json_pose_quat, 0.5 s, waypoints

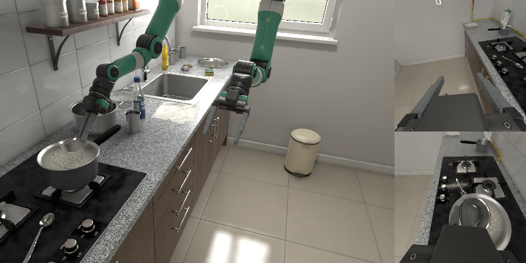R 604 -245 1101, 72 5 -69, 0 -100 -6, 4. L 535 200 1190, 84 0 -54, 0 -100 0, 80. Base. Camera 1240 405 1597, -82 -32 -48, -39 92 4
{"right": {"position": [0.604, -0.245, 1.101], "rotation": [0.029, -0.919, 0.010, -0.392], "gripper": 0.004}, "left": {"position": [0.535, 0.200, 1.190], "rotation": [0.000, 0.877, 0.000, 0.481], "gripper": 0.080}, "base": [0.000, 0.000, 0.000]}

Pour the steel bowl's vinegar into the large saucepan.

{"right": {"position": [0.603, -0.250, 1.109], "rotation": [0.132, -0.893, 0.053, -0.426], "gripper": 0.000}}
